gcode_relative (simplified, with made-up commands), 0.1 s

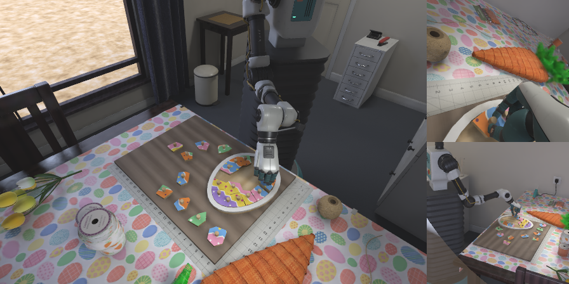R 567 -224 63, 0 0 -100, 99 -17 0, 2, tips 15 34 124, 16 58 126, 7 44 69, -10 41 62, -22 40 56. Base. Camera 1073 -476 723, -73 9 -67, 12 99 0

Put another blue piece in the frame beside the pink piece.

G91 G1 X-0.2 Y-0.6 Z-2.5 A0.0 B-0.5 C-0.4 S0.0
